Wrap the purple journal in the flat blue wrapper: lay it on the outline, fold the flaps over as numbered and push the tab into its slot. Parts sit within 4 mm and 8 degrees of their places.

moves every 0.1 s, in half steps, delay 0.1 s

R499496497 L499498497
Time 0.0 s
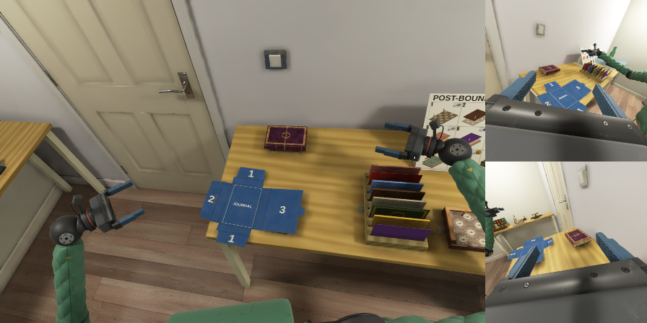C552 R584715427413507549549501587110e659750283 L384694375587507549549503413110e309789276

R499492497 L497494496
R497484496e502484505 L496486498e501488503
R497472496e500472504 L496474498e503476504
R499460497e500460504 L499462497e504464502
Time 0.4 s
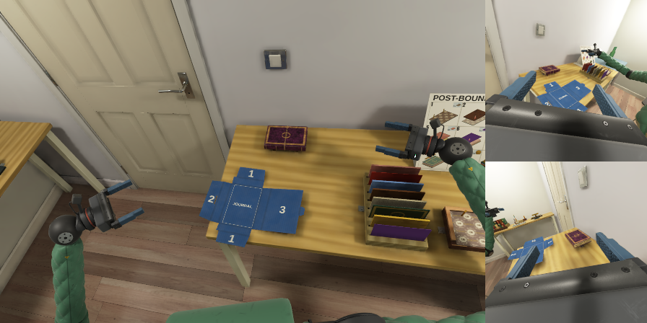C552 R584712427413507549549501587110e659747283 L384691375587507549549503413110e308786276

R499454497e502454505 L499454497e501456503
R497444496e503446508 L497446496e496450507
R497442496e503446508 L497444496e495450509
R499448497e501452507 L496452498e497454505
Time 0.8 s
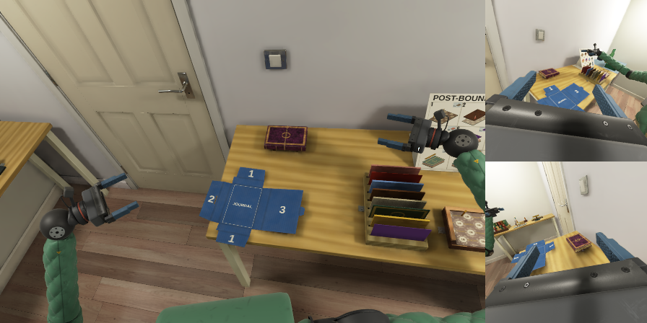C552 R584702427413507549549501587110e659737283 L384681375587507549549503413110e308776277

R499452497e501452507 L498454499e500456504
R499454497e502454505 L499456497e501458503
R497456496e500456504 L499458497e504460502
R497454496e499454506 L497456496e501458503
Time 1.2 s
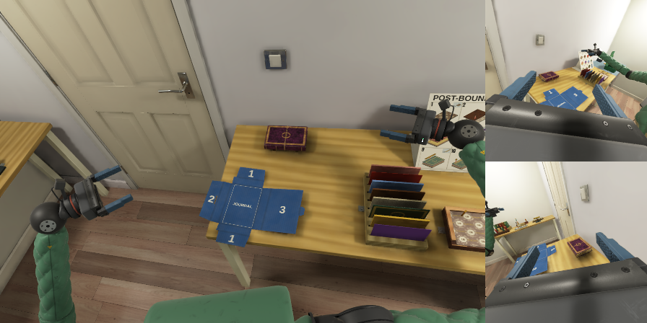C552 R584693427413507549549501587110e659730283 L384672375587507549549503413110e308769277

R497454496e501452507 L497456496e501458503
R499454497e501454507 L497456496e501460503
R499454497e501454507 L497456496e503458504
R497452496e501452507 L497454496e500456504
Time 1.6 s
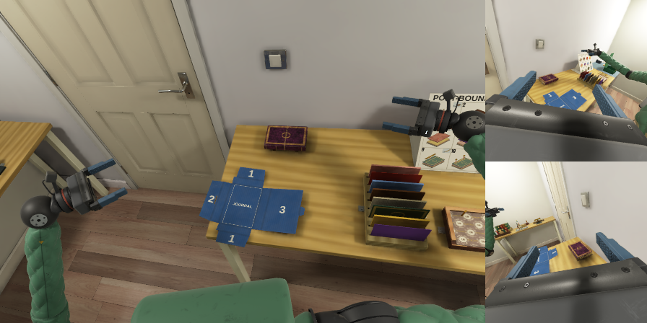C552 R584684427413507549549501587110e659721283 L384663375587507549549503413110e308760277

R497456496e502454505 L499458497e501460503
R497458496e502454505 L498458499e503460504
R499456497e499454506 L496458498e503458504
R499454497e501454507 L497456496e501458503
